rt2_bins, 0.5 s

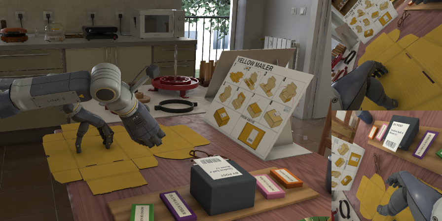R 699 -178 903, 45 83 -32, 38 -50 -78, 67, tips 15 6 124, 21 88 126, 4 88 125, -12 89 121, -28 91 109. L 573 22 766, 2 -1 -100, -100 -6 -2, 79, tips 14 5 123, 21 -87 125, 4 -91 125, -12 -87 122, -28 -89 109. Base. Camera 392 -1042 1219, 36 89 -30, 93 -37 1

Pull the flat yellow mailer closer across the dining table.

0 127 128 127 126 128 131 80 128 131 128 128 128 128 128 128 128 128 128 128 128 126 128 128 129 133 128 128 128 188 130 100 127 128 139 128 129 132 127 128 128 128 128 128 128 128 128 128
